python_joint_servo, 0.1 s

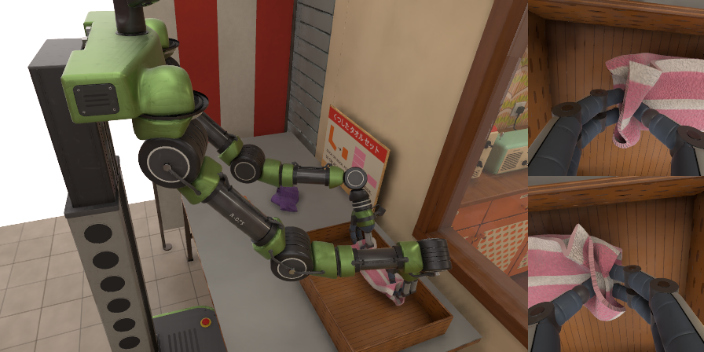R joints 19 37 62 41 -107 76, 664 -343 861, 8 1 -100, 4 -100 0, 4, tips 0 -22 144, 12 -1 145, -12 0 145. L joints -28 41 54 33 -72 114, 654 -136 863, 9 1 -100, 4 -100 0, 3, tips 0 21 144, 12 1 145, -12 1 144. Torso joints 606. Base. Camera 43 -879 1713, 28 79 -55, 95 -31 4
right.servo_j([0.329, 0.641, 1.079, 0.709, -1.860, 1.332])
right.gripper.move(0.004)
right.move_thumb(0.000, -0.022, 0.144)
right.move_index(0.012, -0.001, 0.145)
right.move_middle(-0.012, 0.000, 0.145)
left.servo_j([-0.482, 0.721, 0.941, 0.580, -1.257, 1.993])
left.gripper.move(0.003)
left.move_thumb(0.000, 0.021, 0.144)
left.move_index(0.012, 0.001, 0.145)
left.move_middle(-0.012, 0.001, 0.144)
torso.move(0.606)
base.move(0.000, 0.000, 0.000)

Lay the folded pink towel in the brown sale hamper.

right.servo_j([0.323, 0.713, 0.854, 0.665, -1.785, 1.272])
right.gripper.move(0.000)
right.move_thumb(0.000, 0.004, 0.132)
right.move_index(0.012, -0.021, 0.133)
right.move_middle(-0.012, -0.019, 0.134)
left.servo_j([-0.470, 0.835, 0.625, 0.652, -1.153, 1.893])
left.gripper.move(0.000)
left.move_thumb(0.000, -0.006, 0.131)
left.move_index(0.012, 0.019, 0.134)
left.move_middle(-0.012, 0.018, 0.134)
